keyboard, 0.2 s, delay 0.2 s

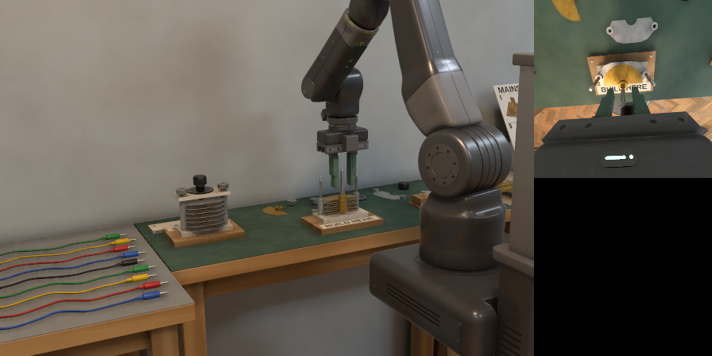R 165 388 1478, 0 100 0, 91 0 41, 31. Base. Camera 494, -1 25 97, 100 3 0

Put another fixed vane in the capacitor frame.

> d18 r17 w19 q12 x3
